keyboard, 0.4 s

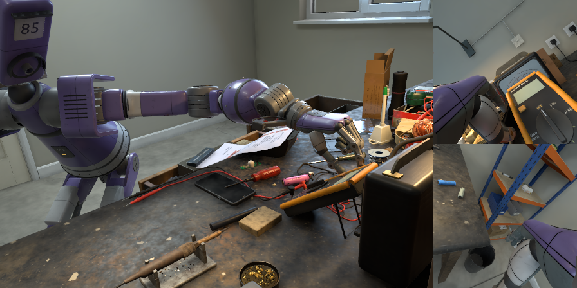R -615 316 606, 0 100 0, -16 0 -99, 96, tips 15 -12 123, 21 106 124, 4 106 125, -13 107 122. L 234 320 622, 39 81 -44, -54 59 60, 19, tips 14 -23 124, 15 -70 125, 7 -44 75, -10 -40 66. Camera 421, -3 37 93, 100 9 0

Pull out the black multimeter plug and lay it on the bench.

L> a2 f5 s10 e2
